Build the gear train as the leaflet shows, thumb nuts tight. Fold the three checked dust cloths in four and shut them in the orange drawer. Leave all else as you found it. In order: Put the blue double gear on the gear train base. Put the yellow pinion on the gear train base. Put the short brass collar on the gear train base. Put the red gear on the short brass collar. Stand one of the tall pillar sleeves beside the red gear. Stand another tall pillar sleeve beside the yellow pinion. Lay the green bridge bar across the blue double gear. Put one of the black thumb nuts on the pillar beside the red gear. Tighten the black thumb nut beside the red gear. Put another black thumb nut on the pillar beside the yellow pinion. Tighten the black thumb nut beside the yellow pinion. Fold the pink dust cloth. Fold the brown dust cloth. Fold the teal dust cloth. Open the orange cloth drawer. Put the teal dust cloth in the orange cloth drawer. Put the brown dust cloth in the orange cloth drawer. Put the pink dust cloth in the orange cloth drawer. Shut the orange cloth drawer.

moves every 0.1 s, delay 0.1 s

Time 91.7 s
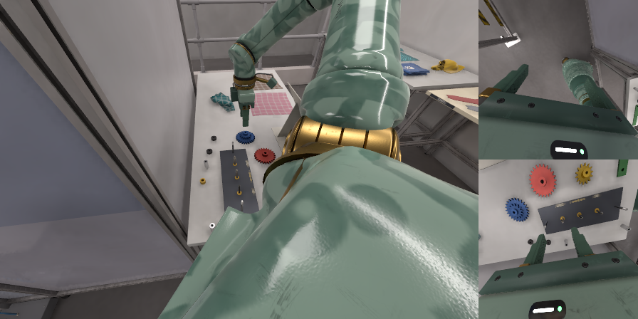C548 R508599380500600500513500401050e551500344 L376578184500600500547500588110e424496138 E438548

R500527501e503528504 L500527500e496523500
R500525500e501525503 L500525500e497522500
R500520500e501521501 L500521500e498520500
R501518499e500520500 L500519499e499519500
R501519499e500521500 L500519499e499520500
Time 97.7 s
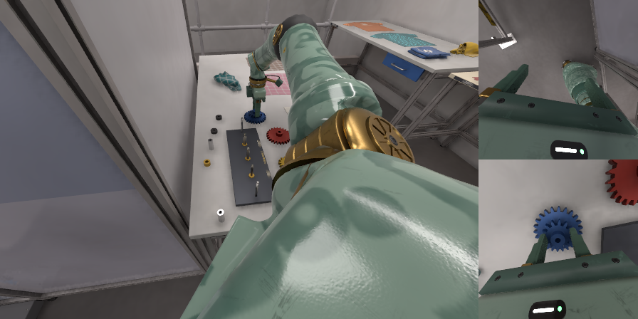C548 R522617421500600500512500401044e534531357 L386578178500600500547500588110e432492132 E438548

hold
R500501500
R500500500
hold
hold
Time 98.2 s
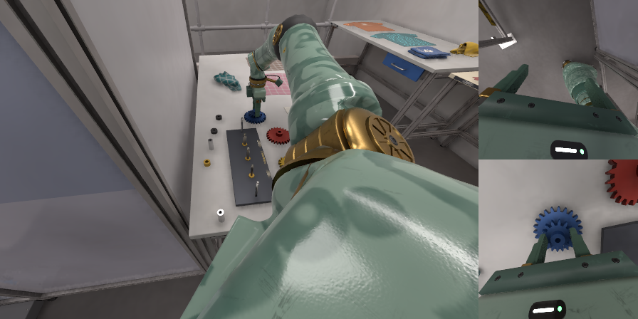C548 R522617421500600500512500401044e534531357 L386578178500600500547500588110e432492131 E438548

R500499500500500500466
hold
R501499500
hold
hold
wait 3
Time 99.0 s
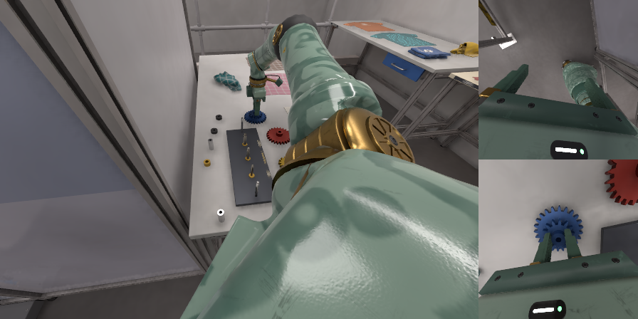C548 R522617421500600500512500401025e534531357 L386577178500600500547500588110e432492131 E438548

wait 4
R501499501
hold
hold
hold
R500486499
R500474499
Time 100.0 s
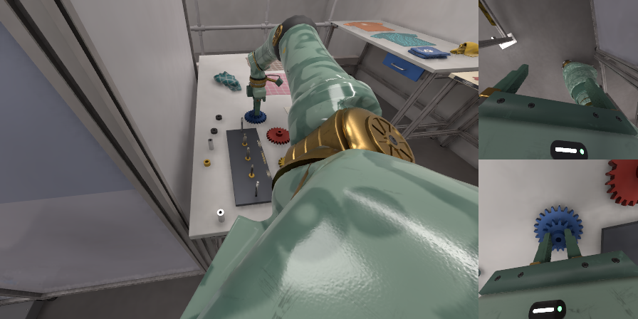C548 R523615421500600500512500401025e535529356 L386577178500600500547500588110e432492131 E438548

R499467498
R500467498
R500467499
R499467497
R496465484
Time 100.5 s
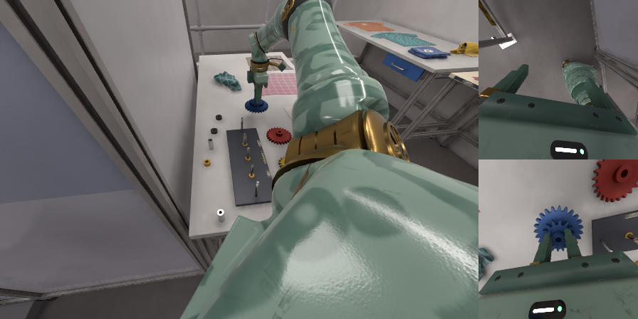C548 R522599420500600500512500401025e537518354 L386577178500600500547500588110e432492131 E438548

R494463470
R493474458
R493489452e509459476
R492498450
R491499450
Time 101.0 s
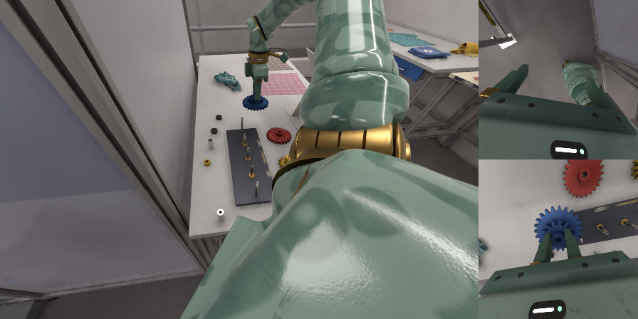C548 R519589400500600501512501401025e543497343 L386577178500600500547500588110e432492131 E438548

R491498449e508475479
R492498449e515481481 L501500499
R492498449e521487483
R491499449499500501500e524492485
R490499450e524495487
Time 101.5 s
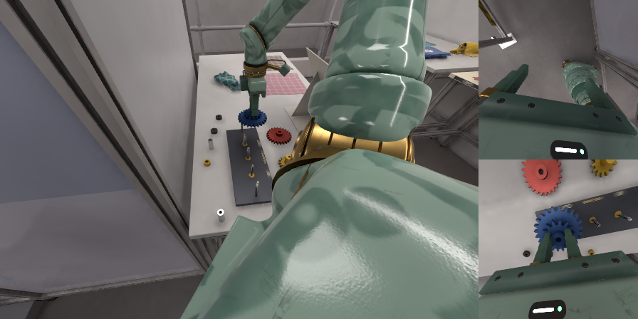C548 R515589374501600500512500401025e551487333 L386577178500600500547500588110e432492131 E438548

R491499452e523499490
R493501461e519503495
R495504471e514505499
R497505476e511506501
R497505479e510507502
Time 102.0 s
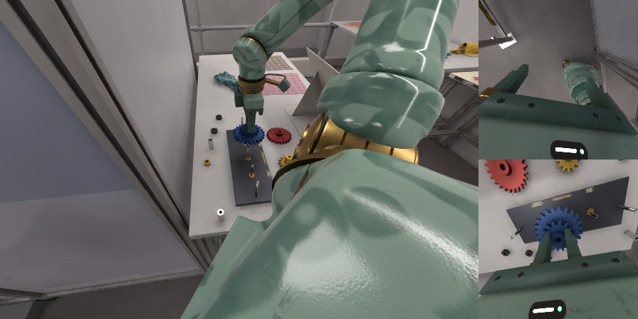C548 R512591355501600500512500401025e560488330 L386577178500600500547500588110e433492131 E438548

R498506487e508508505
R499508494e505509507
R500508499
R501508500
hold
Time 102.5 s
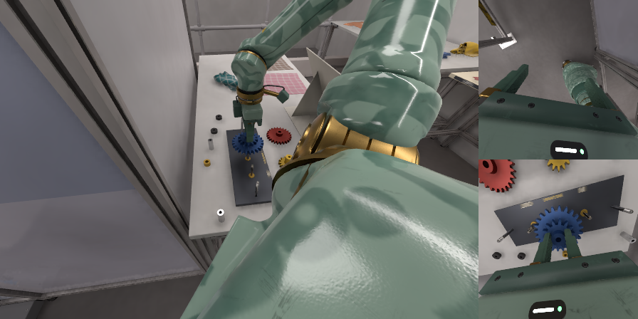C548 R511595352501600500512500401025e562492333 L386578178500600500547500588110e432492131 E438548

hold
R500499499
hold
hold
R501500500
R501502500
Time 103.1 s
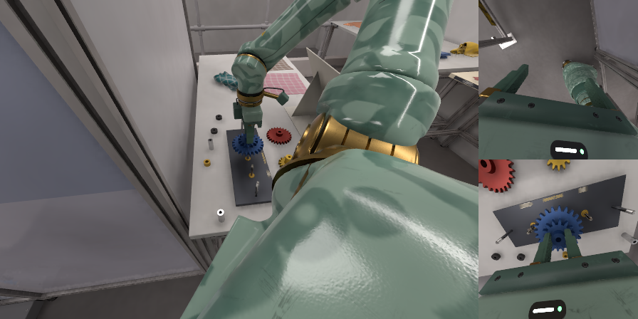C548 R511596352501600500512500401025e561492334 L386578178500600500547500588110e432492131 E438548

R501503500
R501503500
R501502500
R501502499
R501502499
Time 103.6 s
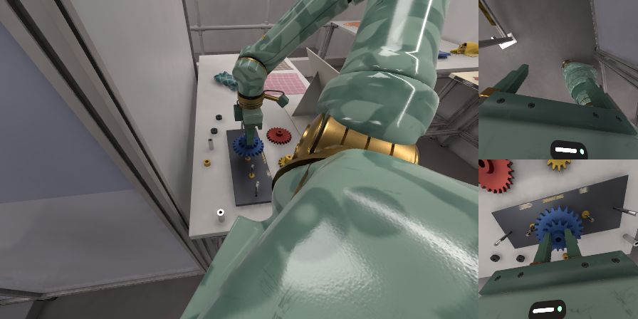C548 R511598352501600500512500401025e561493335 L386578178500600500547500588110e432492131 E438548

R501503499
R500502500
R500502500
R500502500
R500502499
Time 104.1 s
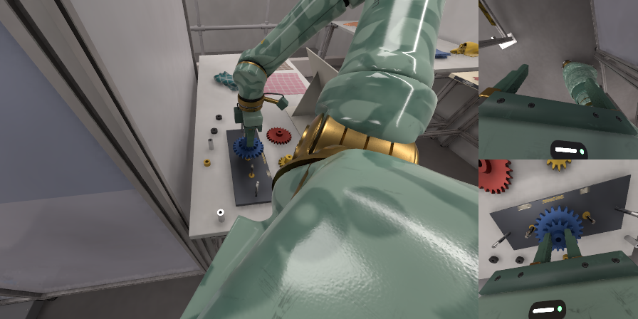C548 R512600352501600500512500401025e560494336 L386578178500600500547500588110e432492131 E438548

R500501500
hold
hold
hold
R500501499
R500503499
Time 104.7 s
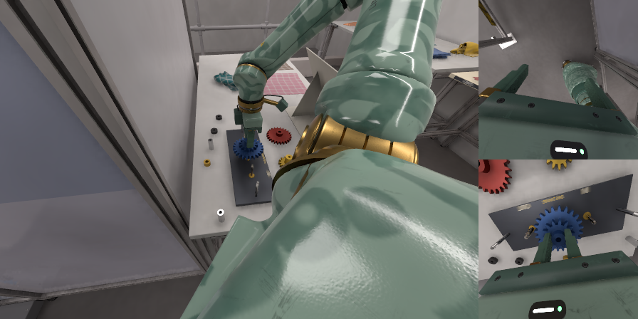C548 R511601352501600500512500401025e560495337 L386578178500600500547500588110e432492131 E438548

R501504499
R501504499500500501500
R500505499
R500504499
R499502499
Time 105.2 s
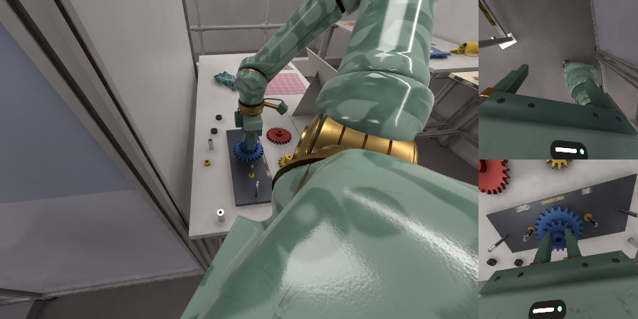C548 R512604352500600501513500401025e559496338 L386577178500600500547500588110e432492131 E438548

hold
hold
R500503499
R500506499
R500508499
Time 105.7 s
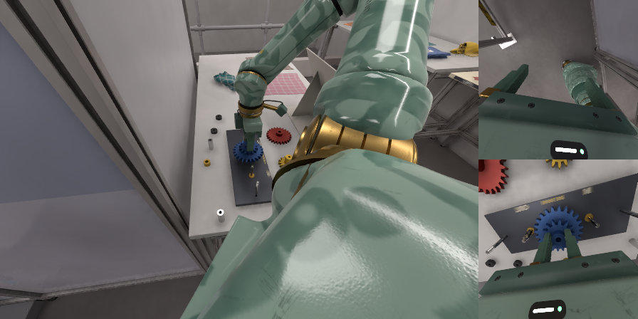C548 R512605352500600500512500401025e559498339 L386578178500600500547500588110e432492131 E438548

R500508499
R500508499
R500508499
hold
R500501499
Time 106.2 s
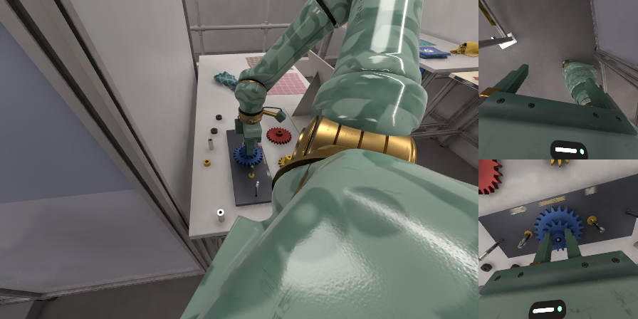C548 R512610352500600500512500401025e558500341 L386578178500600500547500588110e432492131 E438548

hold
hold
R500500499
R500501499
R500502499
R500502499
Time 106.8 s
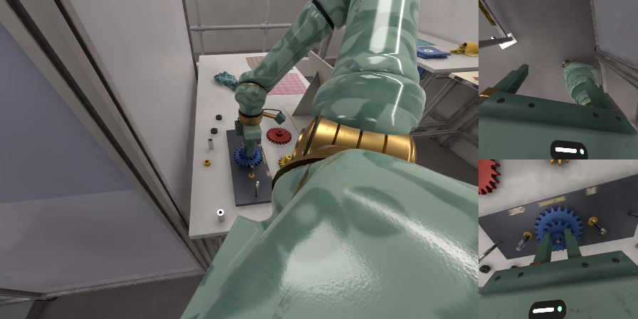C548 R512611352500600500512500401025e558501342 L386578178500600500547500588110e432492131 E438548

R500503499
R500502499
R500501499
hold
hold
R500500499500500500515
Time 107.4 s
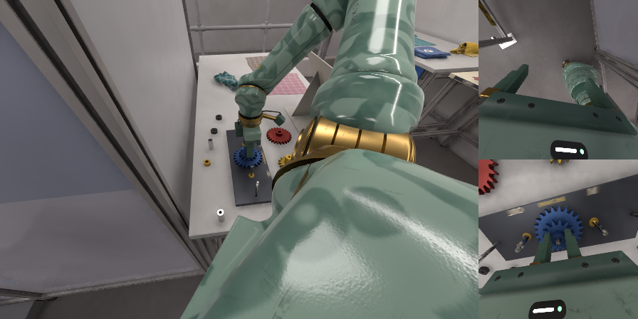C548 R512612352500600500512500401025e557502343 L386578178500600500547500588110e432492131 E438548

hold
hold
R500497500
R500488500
R500477500
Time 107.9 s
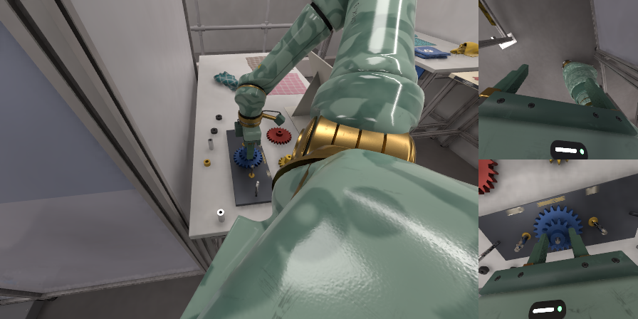C548 R511610352500600500512500401040e558501342 L386578178500600500547500588110e432492131 E438548

R501471499
R501470499
R500471500
R500473501
R500483500
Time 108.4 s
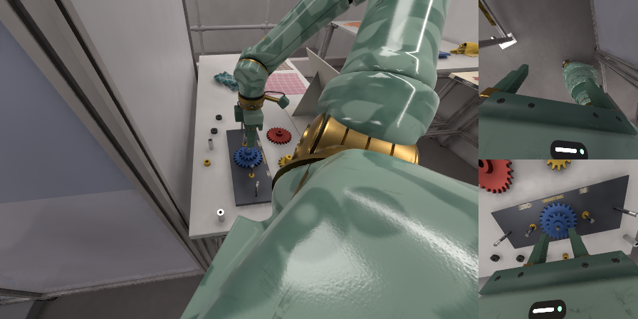C548 R512595352500600500512500401040e562492333 L386578178500600500547500588110e432492131 E438548

hold
hold
hold
hold
R500499500
R500494500e502496500 L501493500e501494500
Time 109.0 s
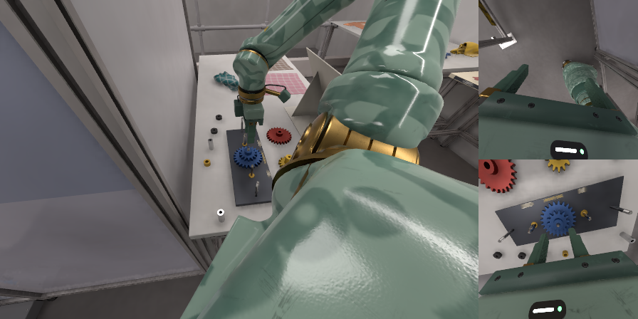C548 R512594352500600500513500401040e563491332 L386578178500600500547500588110e432492131 E438548

R501485500e506491501 L501484500e503486500
R501478500e509486501 L501477499500500501500e503479500
R501476500e509485502 L501476499e502478501
R500479500e507486503 L500479500e501479501
R499485500e505490505 L499486501e498483502
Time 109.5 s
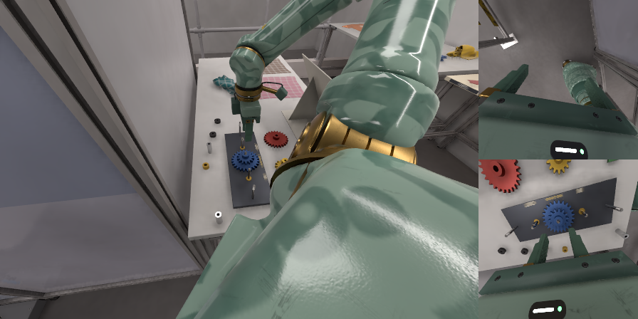C548 R509593354500600500513500401040e563493335 L383576180499600500547501588110e431491133 E438548

R500494500e503497505 L499495500500500499500
Re501501502 L500499500
hold
hold
hold
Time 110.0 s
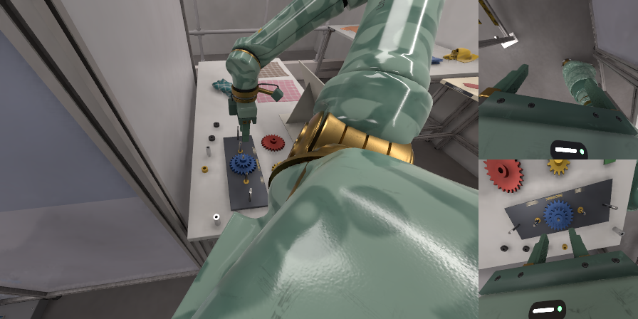C548 R508594354500600500513500401040e563496336 L382578180500600500547500588110e429493134 E438548

B500501498
B502506490
B506514474
B510523457
B513530444
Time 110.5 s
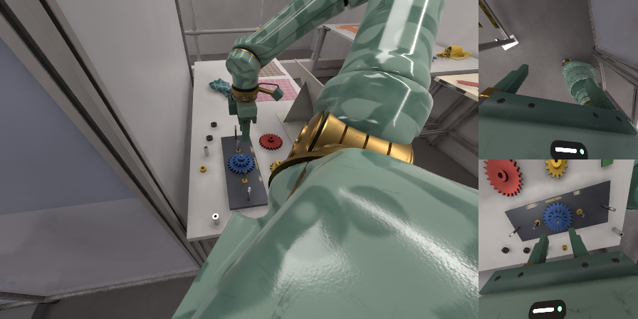C548 R507594354500600500513500401040e563496334 L382577180500600500547501588110e426493134 E438548

B515535435
B516537432
R500500500 B516536434
B514532441
B511525453
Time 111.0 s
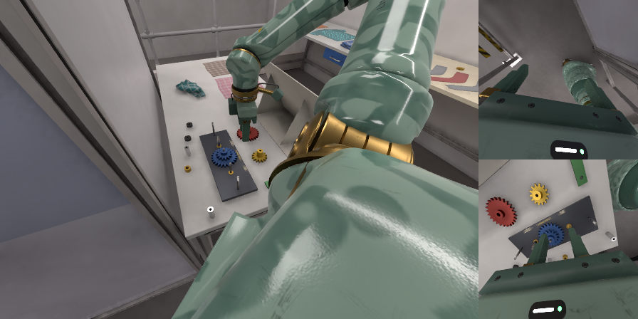C548 R507594354500600500513500401040e564496335 L382578180500600500547500588110e426493135 E438548

B507517470
B503507487
hold
hold
hold
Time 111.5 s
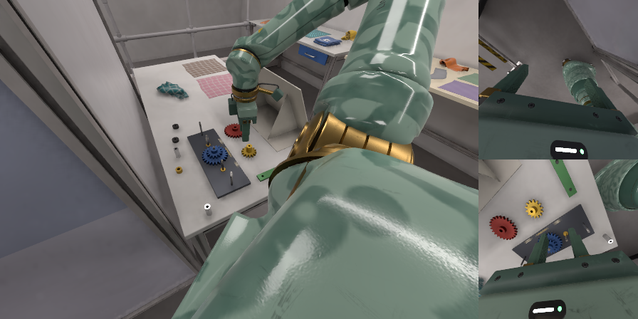C548 R507594354500600500513500401040e563496336 L382578180500600500547500588110e429493134 E438548

hold
R504511512500493500500
R508523526500487500500
R510529533500484500500
R510529533500484500500
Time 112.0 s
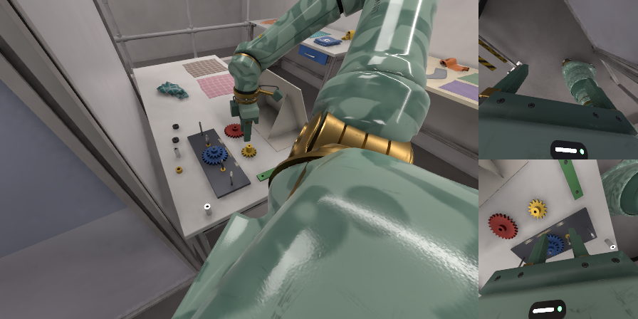C548 R509600361500600500524500403040e562502341 L382578180500600500547500588110e429493134 E438548

R510528532500484500500
R509528530501485500500
R506528520501490500500
R503527508
R501517501
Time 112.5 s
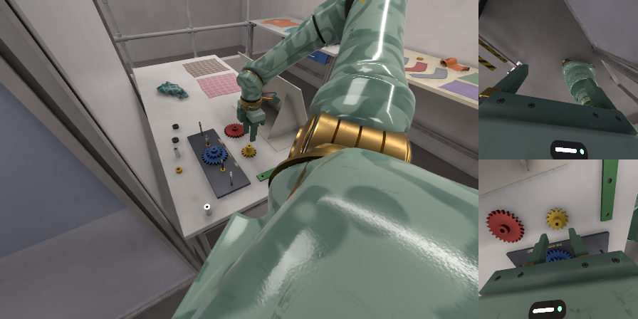C548 R513615374500600499546500411040e561515348 L382578180500600500547500588110e429493134 E438548

hold
hold
R500499499
R500501500
R500507500
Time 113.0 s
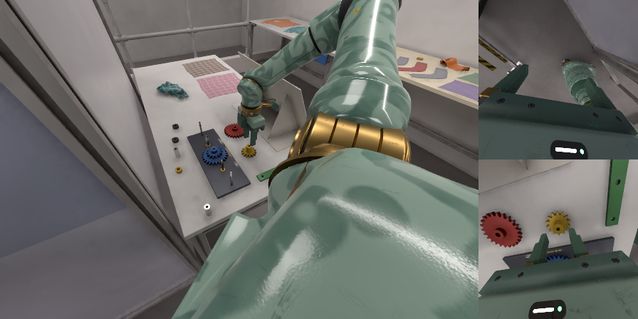C548 R513618375500600500546500411040e561516348 L382578180500600500547500588110e429493134 E438548

R500514500500500499500
R500517499
R500517500
R500514500
R500512500
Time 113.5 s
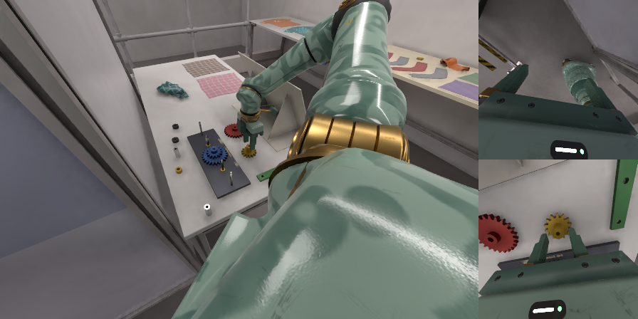C548 R513626375501600500546500411040e561523351 L382578180500600500547500588110e429493134 E438548

R500510499
R500510500
R500506500
hold
hold
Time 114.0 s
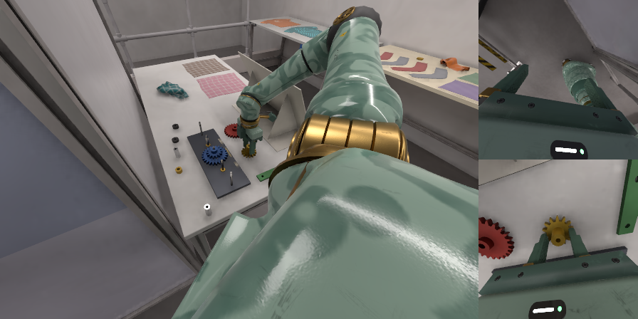C548 R513630375500600500546500411040e561527351 L382578180500600500547500588110e429493134 E438548

R500499500500500500470
hold
hold
R501500499
hold
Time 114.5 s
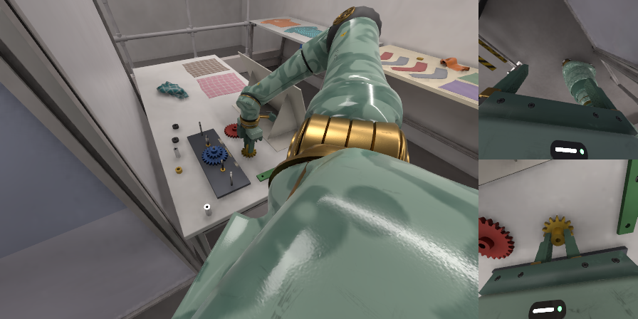C548 R513630375501600500546500411023e561527351 L382578180500600500547500588110e429493134 E438548

hold
R500500500
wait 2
R500488500
R500476500
R499470500
R499470499
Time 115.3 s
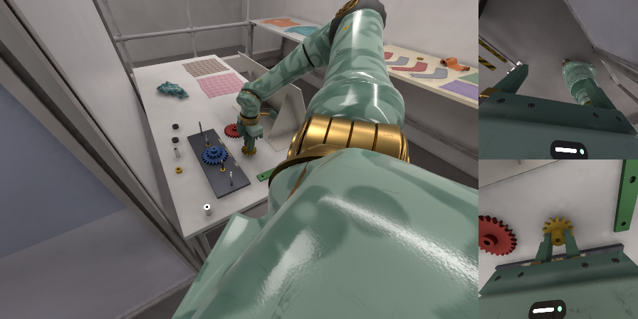C548 R513624375500600500546500411023e561520350 L382578180500600500547500588110e429493134 E438548

R500471499
R498471497
R487470487500497500500
R475472475500494501500
R466482466499492501500
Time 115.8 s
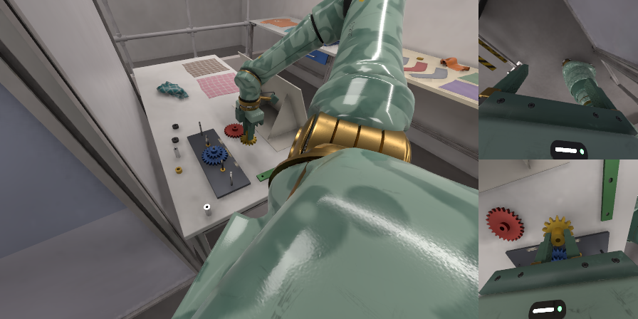C548 R509609371500600501549500413023e560509345 L382578180500600500547501588110e429493134 E438548

R464494462499491500500
R463500461499490500500
R464501463499491501500
R475504474499494501500
R487508486
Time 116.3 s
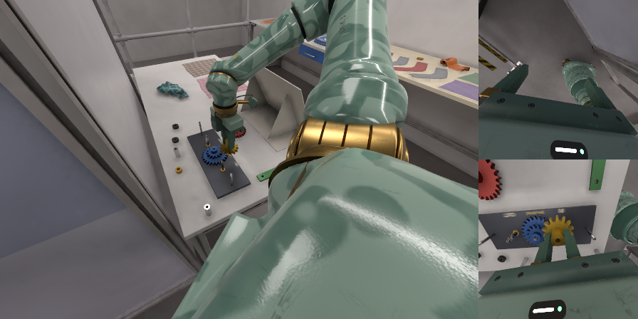C548 R491606352501600500562500421023e550511350 L382578180500600499547501588110e429493134 E438548

R493510493
R495510495
R497506497
hold
hold
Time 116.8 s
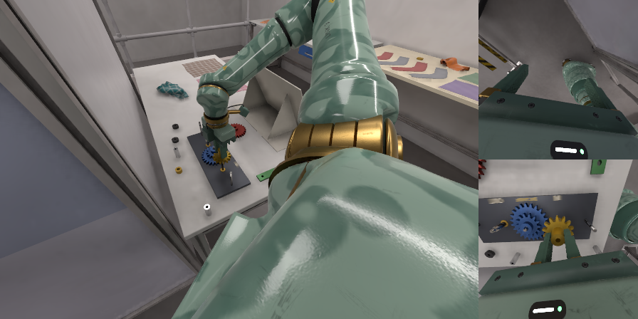C548 R488610349500600500562500422023e547513351 L382578180500600500547500588110e429493134 E438548

hold
R500501499
R499502499
R498502499
R498501499
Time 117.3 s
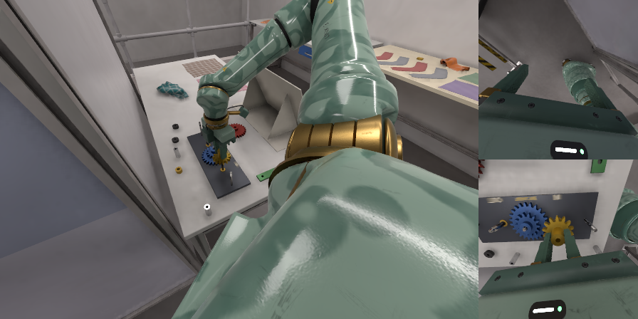C548 R488611349500600500562500422023e546514352 L382578180500600500547500588110e429493134 E438548

hold
R500500499
hold
hold
R501500500
R501501499
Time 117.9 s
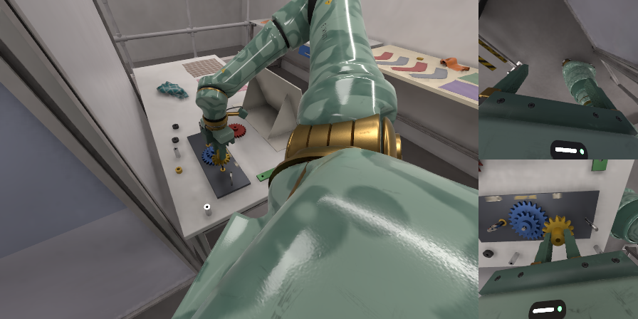C548 R487612349500600500562500422023e545514352 L382578180500600500547500588110e429493134 E438548

R501503499
R501504500
R500503500
R500504500
hold
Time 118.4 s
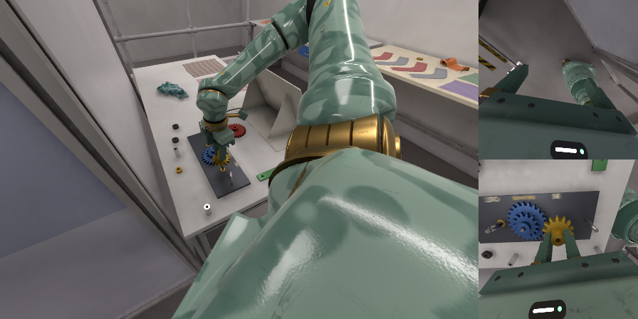C548 R487613349500600500562500422023e544514353 L382578180500600500547500588110e429493134 E438548

hold
R500502501
R501501501
R501500502
hold
hold
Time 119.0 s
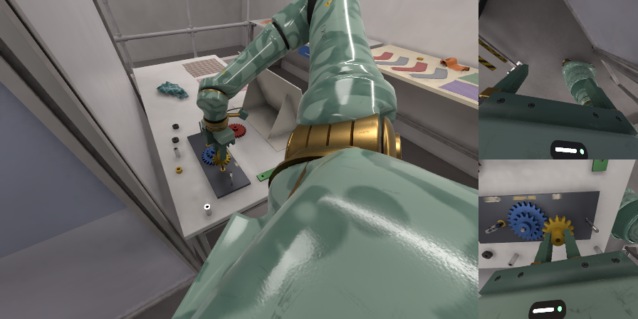C548 R488613349500600499562500422023e545514352 L382578180500600500547500588110e429493134 E438548

hold
R500501500
R500503500
R500504500
R500503500
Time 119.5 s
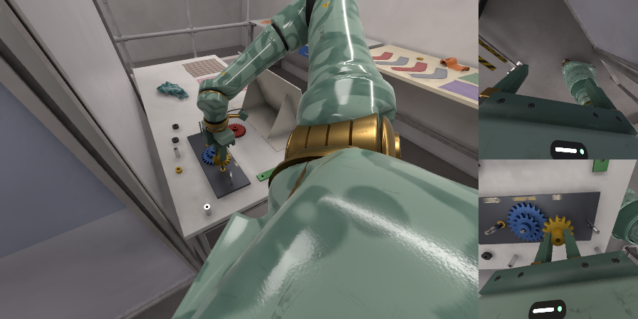C548 R488614349500600499562499422023e545515353 L382578180500600500547500588110e429493134 E438548

hold
R500500500
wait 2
R500503500
R500506500
R500508500
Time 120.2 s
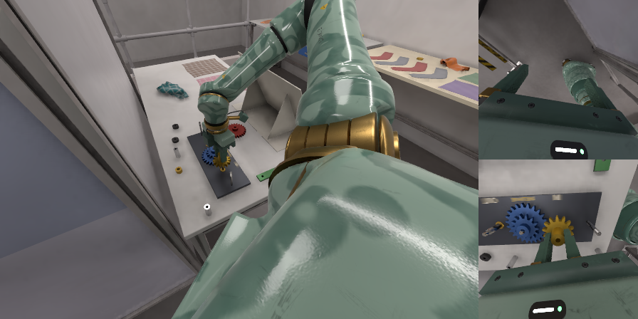C548 R488616349500600500562500422023e544516353 L382578180500600500547500588110e429493134 E438548

R500507500
R500507500
R500508500
R500508500
R500507500
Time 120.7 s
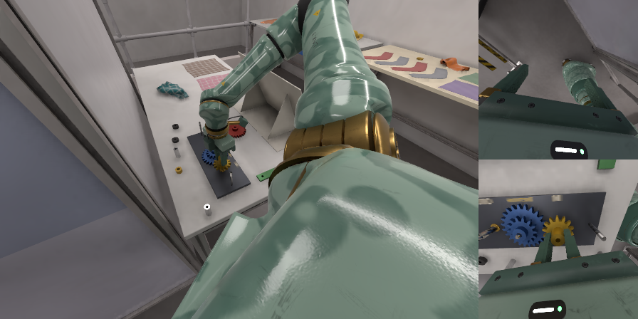C548 R488620349500600500562500422023e542518354 L382578180500600500547500588110e429493134 E438548

R500507500
R500507500
R500504500
R500501500
hold
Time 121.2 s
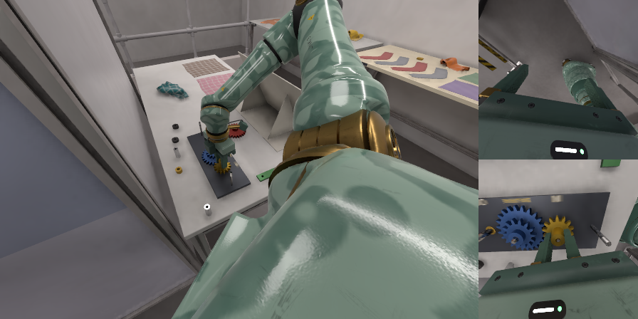C548 R488623349500600500562500422023e541520355 L382578180500600500547500588110e429493134 E438548

hold
R500503500
R500505500
R500504500
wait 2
R500500500
R500502500
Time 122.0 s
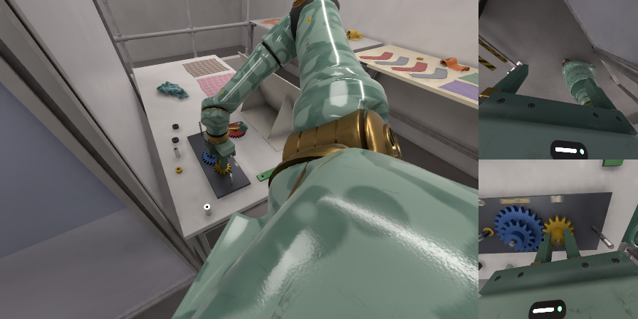C548 R488625349500600500562500422023e540521355 L382578180500600500547500588110e429493134 E438548

R500502500
R500502500
hold
hold
hold
R500501500500500500515
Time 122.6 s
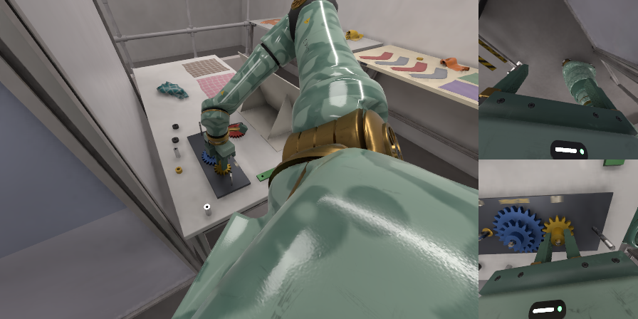C548 R488626349500600500562500422023e540521355 L382578180500600500547500588110e429493134 E438548

R500500500
hold
R501497499
R501485499
R500472500
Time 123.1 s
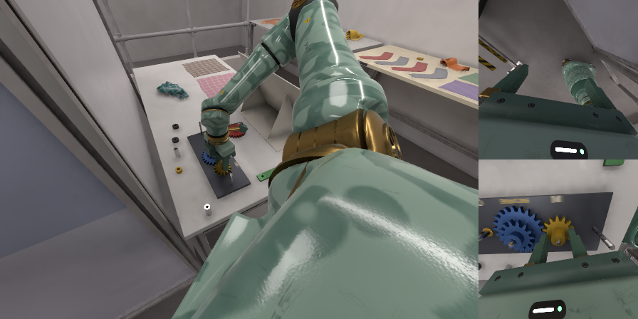C548 R488623349500600500562500422038e541520355 L382578180500600500547500588110e429493134 E438548

R500466500
R500465500500500500500
R500465500
R501467500
R501479500
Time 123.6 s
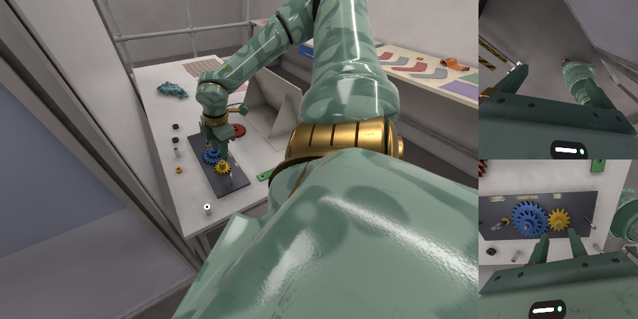C548 R488605349499600500562500422038e548511350 L382578180500600500547500588110e429493134 E438548

hold
hold
hold
R495484502
R490468504
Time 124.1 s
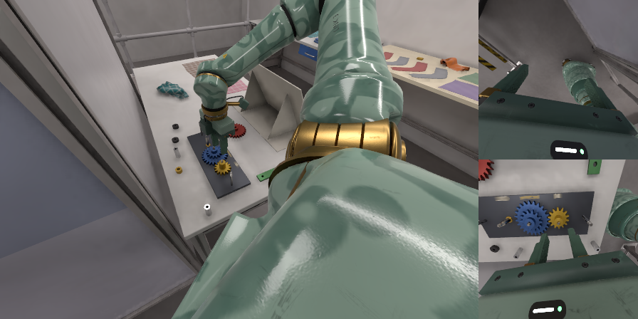C548 R487602349500600500562500422038e549509349 L382578180500600500547500588110e429493134 E438548

R488461505
R488462505
R488462505
R489465505
R493477503
